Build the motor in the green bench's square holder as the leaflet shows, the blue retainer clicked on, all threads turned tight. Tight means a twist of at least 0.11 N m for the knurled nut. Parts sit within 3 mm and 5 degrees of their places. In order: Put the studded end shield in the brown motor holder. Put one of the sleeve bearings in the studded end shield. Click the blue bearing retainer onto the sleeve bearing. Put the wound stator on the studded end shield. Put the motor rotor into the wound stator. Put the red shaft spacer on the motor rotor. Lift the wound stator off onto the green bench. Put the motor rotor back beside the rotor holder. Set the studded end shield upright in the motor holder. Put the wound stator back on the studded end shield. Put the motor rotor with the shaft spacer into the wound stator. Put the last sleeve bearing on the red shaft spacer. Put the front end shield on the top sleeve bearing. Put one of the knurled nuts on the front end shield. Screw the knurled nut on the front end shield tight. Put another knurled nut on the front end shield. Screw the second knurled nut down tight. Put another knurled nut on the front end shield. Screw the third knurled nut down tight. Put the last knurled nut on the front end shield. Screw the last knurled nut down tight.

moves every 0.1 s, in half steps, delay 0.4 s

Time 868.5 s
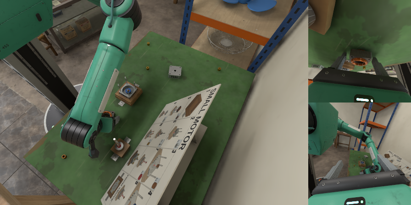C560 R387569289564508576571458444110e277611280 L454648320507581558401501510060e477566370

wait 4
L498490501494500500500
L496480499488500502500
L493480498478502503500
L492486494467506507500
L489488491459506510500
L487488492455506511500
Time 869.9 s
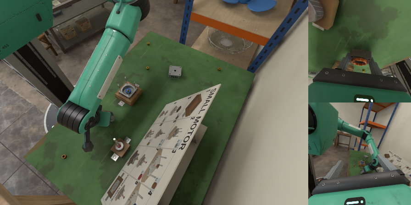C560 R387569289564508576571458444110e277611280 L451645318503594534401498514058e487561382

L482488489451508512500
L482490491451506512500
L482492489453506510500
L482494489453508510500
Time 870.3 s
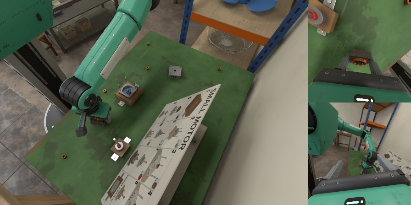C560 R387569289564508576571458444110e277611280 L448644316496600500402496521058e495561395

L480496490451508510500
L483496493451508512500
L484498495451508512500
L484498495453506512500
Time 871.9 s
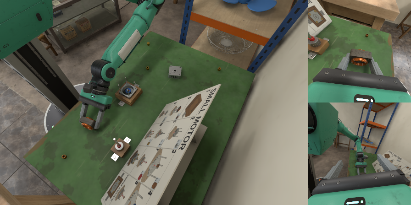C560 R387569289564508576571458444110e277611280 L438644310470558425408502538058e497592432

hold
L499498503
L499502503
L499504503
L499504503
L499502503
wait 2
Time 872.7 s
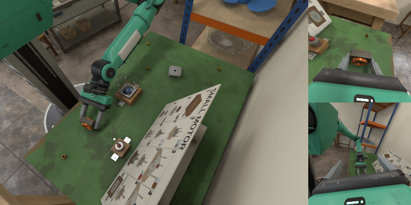C560 R387569289564508576571458444110e277611280 L438645310470558424408502538058e497592432

L501500502500500500522
hold
hold
hold
hold
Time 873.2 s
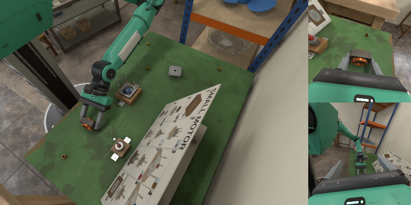C560 R387569289564508576571458444110e277611280 L438645310470558424408502538062e497593432

hold
L499498504511498494500e507476478
L499498504524498490500
L499496503537500485500
L499500503545500483500
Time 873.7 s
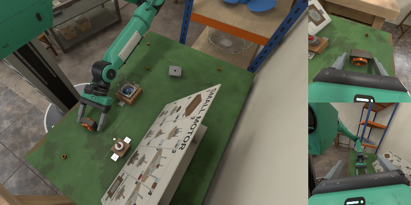C560 R387569289564508576571458444110e277611280 L438646310470559425408502538080e497593432

L499498504550500481500
L500500506552500480500
L499496504554500479500e482424390
L499498504554500479500
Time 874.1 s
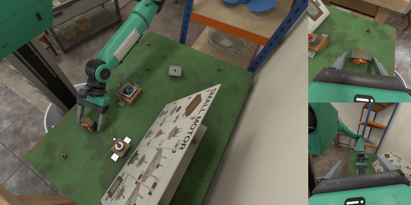C560 R387569289564508576571458444110e277611280 L438646310477577440407502538080e499581419

L499498504554500479500
L500498506554500479500
L500496506554500479500
L499496504554500478500
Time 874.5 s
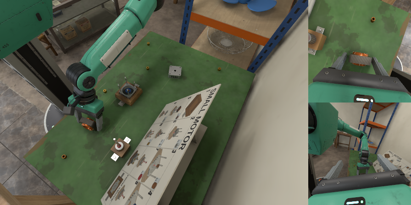C560 R387569289564508576571458444110e277611280 L438646311493597478407502538080e496566398

L499498504552500478500
L499498504552498480500
L499496504547498482500
L499496504541500484500
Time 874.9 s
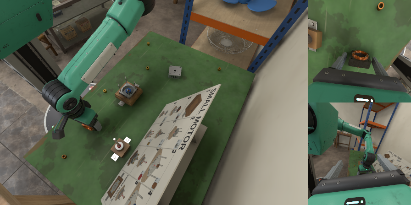C560 R387569289564508576571458444110e277611280 L439646311506599511407502538080e484560378

L502498506532500487500
L502498506522500490500
hold
hold
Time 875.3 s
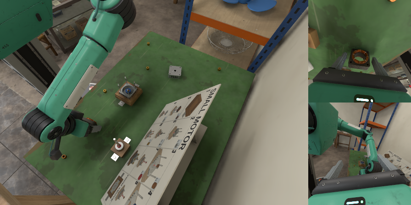C560 R387569289564508576571458444110e277611280 L439645312519588544407501537080e470561363

hold
hold
hold
hold
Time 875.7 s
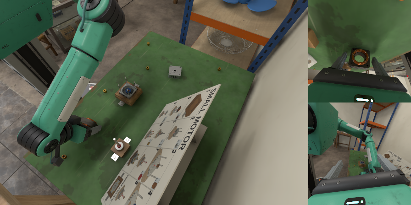C560 R387569289564508576571458444110e277611280 L439645312522582552407502537080e466562359

L499498503500500500460
L499498503500500500460
L499498503500500500460
L499498503500500500460
L499498503500500500490
L499498503500500500490
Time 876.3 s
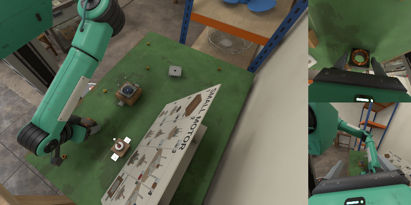C560 R387569289564508576571458444110e277611280 L439645312523582552407502537058e466562359

L499498503500500500490
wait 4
L501478502498500501500
L501458504494502502500
L507446508484502508500
L511444513471502514500
L519440519460504520500
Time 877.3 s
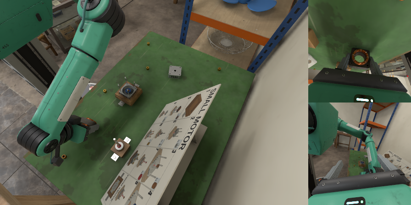C560 R387569289564508576571458444110e277611280 L439644312522582552407502537058e466562360

L523438524455504524500
L529442530453504524500
L533448535451504525500
L535458541451506525500
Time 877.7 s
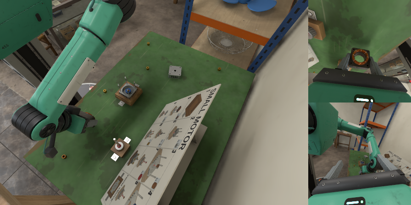C560 R387569289564508576571458444110e277611280 L441633314516592535408501540058e479552371

L539468546451506525500
L542480549453504524500e552526660
L543488551453504524500
L543490551451506525500
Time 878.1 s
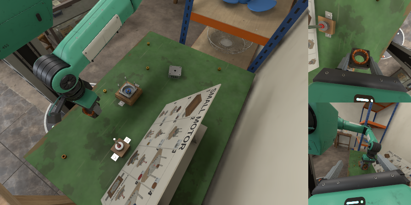C560 R387569289564508576571458444110e277611280 L448623320498600501410498544058e497549398

L543492551451506525500
L543492553451504525500
L543492553451504525500
L543492553453504522500
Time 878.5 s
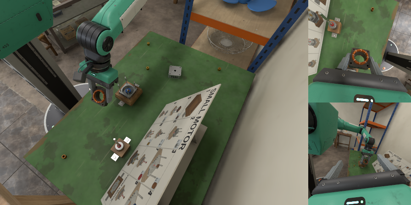C560 R387569289564508576571458444110e277611280 L456621330480593468412497548058e505557432

L541494552456504521500
L537504547467504515500
L532514538478502510500
L518522523
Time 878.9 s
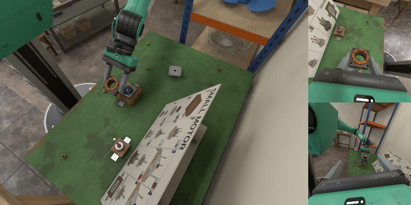C560 R387569289564508576571458444110e277611280 L467619342461568438415499553058e500569465

L508526512e493510511
L502518506e500502500
hold
hold
